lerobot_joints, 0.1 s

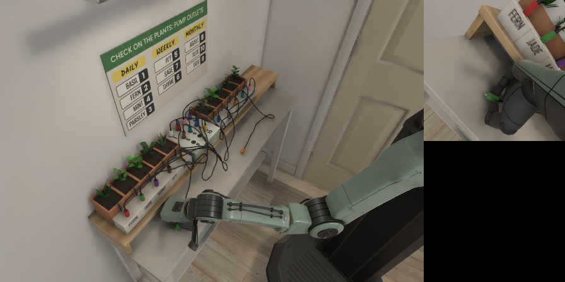R joints 31 22 88 -23 -80 19, 571 -385 4, -16 -10 -98, 56 -83 0, 5, tips 22 39 129, 24 72 131, 8 53 89, -13 48 80. Torso joints 580. Base. Camera 733 49 884, -39 -57 -72, -83 56 0
{"j1.pos": 31.4, "j2.pos": 21.9, "j3.pos": 88.4, "j4.pos": -23.2, "j5.pos": -79.8, "j6.pos": 19.1, "grip.pos": 4, "thumb_x.pos": 22.4, "thumb_y.pos": 38.6, "thumb_z.pos": 128.9, "index_x.pos": 24.3, "index_y.pos": 72.4, "index_z.pos": 130.6, "middle_x.pos": 8.0, "middle_y.pos": 52.8, "middle_z.pos": 89.5, "ring_x.pos": -13.1, "ring_y.pos": 48.0, "ring_z.pos": 79.9, "t1.pos": 579.7, "forward.pos": 0.0, "left.pos": 0.0, "turn_left.pos": 0.0}

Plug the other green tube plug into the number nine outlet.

{"j1.pos": 31.4, "j2.pos": 21.8, "j3.pos": 88.6, "j4.pos": -23.1, "j5.pos": -79.8, "j6.pos": 19.1, "grip.pos": 1, "thumb_x.pos": 22.3, "thumb_y.pos": 40.2, "thumb_z.pos": 128.9, "index_x.pos": 24.7, "index_y.pos": 67.5, "index_z.pos": 130.6, "middle_x.pos": 8.0, "middle_y.pos": 52.9, "middle_z.pos": 89.5, "ring_x.pos": -12.9, "ring_y.pos": 47.9, "ring_z.pos": 80.1, "t1.pos": 579.7, "forward.pos": 0.0, "left.pos": 0.0, "turn_left.pos": 0.0}
